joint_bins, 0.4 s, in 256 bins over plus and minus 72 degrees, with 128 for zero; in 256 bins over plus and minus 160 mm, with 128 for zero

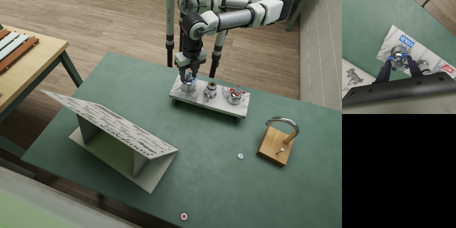R joints -83 100 77 130 75 92 86, 582 97 142, 1 -1 -100, -71 71 -1, 43. Torso joints 588. Base. Camera 1125 220 719, -51 -19 -84, -34 94 0

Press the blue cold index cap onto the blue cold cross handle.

128 132 121 119 121 134 136 89 128 128 128 128
